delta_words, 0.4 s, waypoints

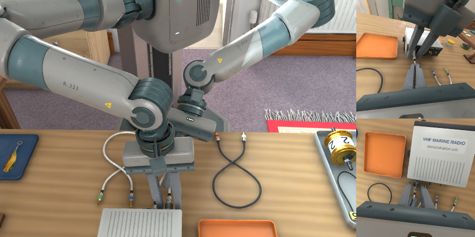R -19 622 391, 11 99 -12, -99 12 1, 26. L -18 627 446, -26 57 -78, -94 -34 7, 4. Camera 677, 0 69 73, 100 0 0

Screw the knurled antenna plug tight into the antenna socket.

R right 1 tipaway 1 tipleft 39 L right 1 tipaway 0 close 4
